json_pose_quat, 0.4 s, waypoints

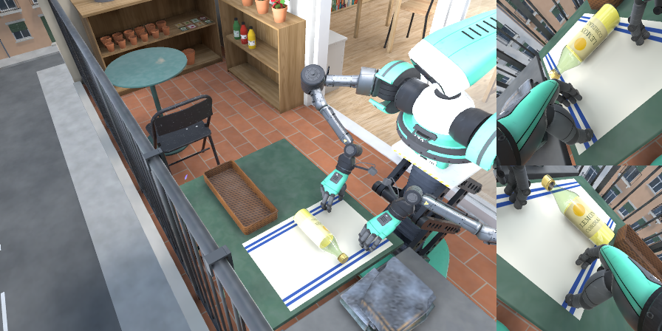R 398 -99 17, 0 1 -100, 99 17 0, 60, tips 15 9 125, 24 85 126, 6 84 125, -10 40 66, -22 39 60. L 399 103 18, 0 -1 -100, -98 18 0, 60, tips 15 -9 124, 21 -84 126, 4 -85 125, -12 -85 122, -27 -83 111. Base. Camera 1089 566 1093, -33 -66 -68, -85 52 -8
{"right": {"position": [0.398, -0.099, 0.017], "rotation": [0.004, -0.644, -0.765, -0.001], "gripper": 0.060, "thumb": [0.015, 0.009, 0.125], "index": [0.024, 0.085, 0.126], "middle": [0.006, 0.084, 0.125], "ring": [-0.010, 0.040, 0.066], "little": [-0.022, 0.039, 0.060]}, "left": {"position": [0.399, 0.103, 0.018], "rotation": [0.004, 0.641, -0.767, 0.002], "gripper": 0.060, "thumb": [0.015, -0.009, 0.124], "index": [0.021, -0.084, 0.126], "middle": [0.004, -0.085, 0.125], "ring": [-0.012, -0.085, 0.122], "little": [-0.027, -0.083, 0.111]}, "base": [0.000, 0.000, 0.000]}

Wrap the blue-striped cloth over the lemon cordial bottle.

{"right": {"position": [0.398, -0.099, 0.010], "index": [0.024, 0.084, 0.126], "ring": [-0.010, 0.040, 0.067], "little": [-0.021, 0.039, 0.060]}, "left": {"position": [0.399, 0.103, 0.010], "gripper": 0.061, "little": [-0.027, -0.087, 0.109]}}
